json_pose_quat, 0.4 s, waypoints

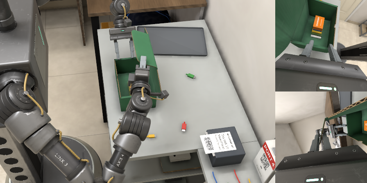R 492 -71 254, 24 97 -1, -5 0 -100, 14. L 449 114 106, 0 -71 -71, -100 0 0, 50. Base. Camera 326 -899 1120, 11 62 -78, 99 -16 1
{"right": {"position": [0.492, -0.071, 0.254], "rotation": [0.699, -0.705, 0.100, -0.068], "gripper": 0.014}, "left": {"position": [0.449, 0.114, 0.106], "rotation": [0.269, 0.653, -0.654, 0.271], "gripper": 0.050}, "base": [0.000, 0.000, 0.000]}

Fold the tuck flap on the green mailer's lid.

{"right": {"position": [0.489, -0.071, 0.242], "rotation": [0.704, -0.696, 0.032, -0.135], "gripper": 0.012}, "left": {"position": [0.448, 0.114, 0.104], "rotation": [0.268, 0.655, -0.654, 0.268]}}
